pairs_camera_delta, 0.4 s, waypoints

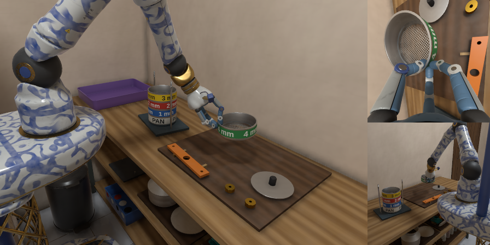R 114 3 890, 57 76 32, -82 50 27, 5, tips 0 -12 147, 6 7 145, -8 6 145. Base. Camera 553, 3 -90 -43

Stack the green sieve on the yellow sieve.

position x=-8 y=-104 z=-39 rotation rx=+0.4 ry=-4.1 rz=-0.9 grip=-5 thumb thumb_x=+0 thumb_y=+8 thumb_z=-4 index index_x=-4 index_y=-5 index_z=-3 middle middle_x=+4 middle_y=-4 middle_z=-3 | base forward=+0 left=+0 turn_left=+0.0
